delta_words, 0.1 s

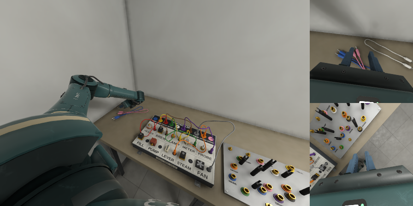R 381 352 9, 23 97 12, 44 1 -90, 22. L -237 454 636, -68 60 42, 56 5 83, 44. Base. Head 40 34. Camera 539, 0 56 83, 100 0 0

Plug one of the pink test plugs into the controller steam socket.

R right 0 L left 18 down 21 away 5 tipaway 2 ccw 4 tipright 1 B500500500
